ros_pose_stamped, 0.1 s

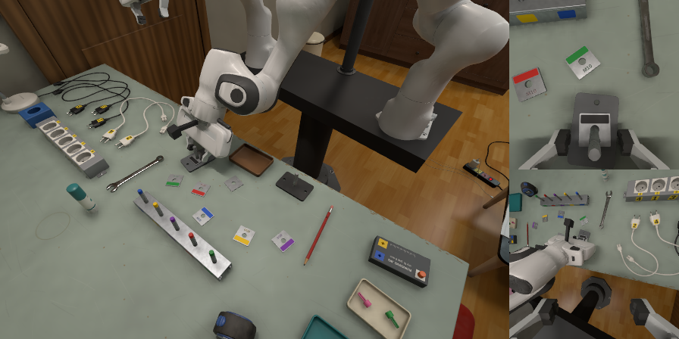R 620 -183 329, 25 37 -90, 24 -92 -31, 80. L 689 12 34, 50 0 -87, 1 -100 0, 52. Camera 919 492 539, -45 -47 -76, -71 70 -1
right_pose: {position: {x: 0.6204, y: -0.1831, z: 0.3293}, orientation: {x: -0.968, y: -0.099, z: -0.146, w: 0.176}}
right_gripper: {position: 0.0800}
left_pose: {position: {x: 0.6887, y: 0.0119, z: 0.0336}, orientation: {x: -0.966, y: -0.002, z: -0.259, w: 0.001}}
left_gripper: {position: 0.0521}

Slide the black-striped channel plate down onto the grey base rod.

right_pose: {position: {x: 0.6200, y: -0.1832, z: 0.3296}, orientation: {x: -0.968, y: -0.099, z: -0.146, w: 0.176}}
left_pose: {position: {x: 0.6942, y: 0.0211, z: 0.0737}, orientation: {x: -0.966, y: -0.003, z: -0.258, w: 0.000}}
